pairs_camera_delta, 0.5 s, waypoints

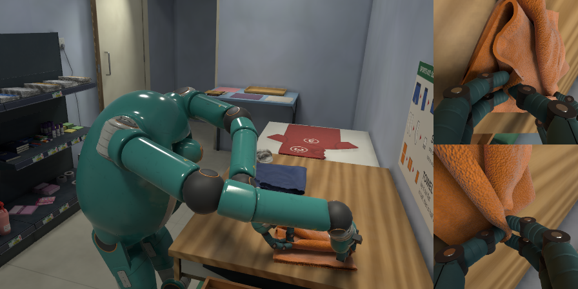R 358 281 959, 40 51 76, 43 -84 33, 0, tips 0 -9 146, 12 6 147, -12 4 147. L 197 272 984, 58 69 43, 75 -66 6, 0, tips 0 10 146, 12 -4 147, -12 -3 146. Base. Camera 1476, 3 -94 -33

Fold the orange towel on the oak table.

R: position x=-1 y=+11 z=-4 rotation rx=+1.9 ry=+0.8 rz=+0.5 thumb thumb_x=+0 thumb_y=+27 thumb_z=-16 index index_x=+0 index_y=-21 index_z=-12 middle middle_x=+0 middle_y=-20 middle_z=-11 | L: position x=-2 y=+10 z=-5 rotation rx=+1.8 ry=+2.5 rz=-0.4 thumb thumb_x=+0 thumb_y=-26 thumb_z=-15 index index_x=+0 index_y=+20 index_z=-12 middle middle_x=+0 middle_y=+20 middle_z=-11 | base forward=+0 left=+0 turn_left=+0.0
